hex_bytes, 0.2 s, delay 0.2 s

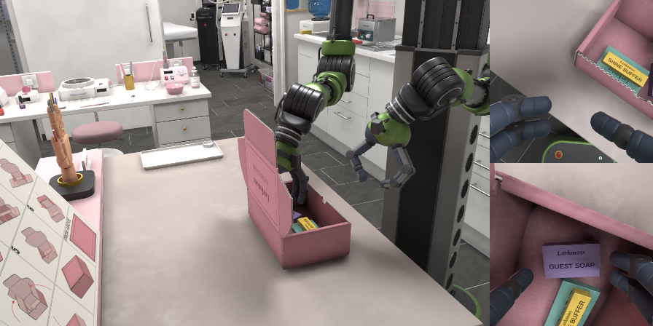R 65 476 868, 0 100 0, 72 0 69, 77, tips 0 -48 145, 12 46 146, -12 46 147. L 244 400 790, -29 90 -31, -73 0 68, 34, tips 0 26 129, 12 -26 130, -12 -25 131. Base. Camera 527, -2 39 92, 100 5 0

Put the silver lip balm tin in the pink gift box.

9AF98C75C7F380E94662C800800800800800800800800800800800800800800800B9F800800800800800800800800800800800800
